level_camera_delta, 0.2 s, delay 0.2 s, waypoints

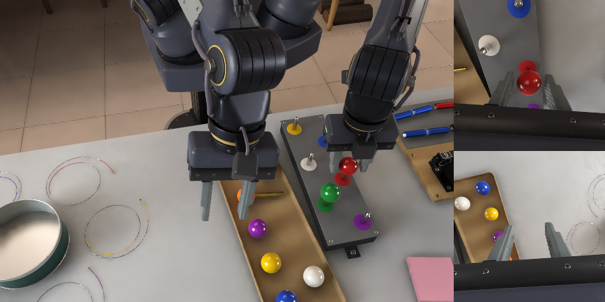R -5 482 256, -11 94 -31, -98 -16 -12, 45. L 228 582 404, 6 100 -1, 100 -6 0, 44. Camera 664, 0 80 60, 100 0 0

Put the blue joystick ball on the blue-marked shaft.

R507506498500500500500 L500493500500500500501
